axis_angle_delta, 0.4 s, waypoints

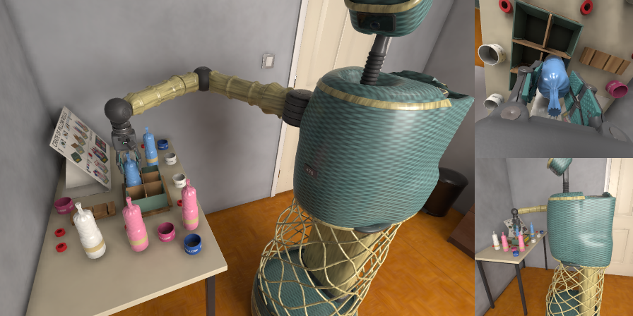R 693 -463 170, 1 1 -100, 100 -9 1, 50. Base. Camera 743 433 737, -44 -72 -54, -87 49 5

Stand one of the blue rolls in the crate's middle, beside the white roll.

position: 0.0 0.0 -0.1; rotation: 0.68 0.71 -0.19 0.1; gripper: 6.5
base: 0.0 0.0 0.0
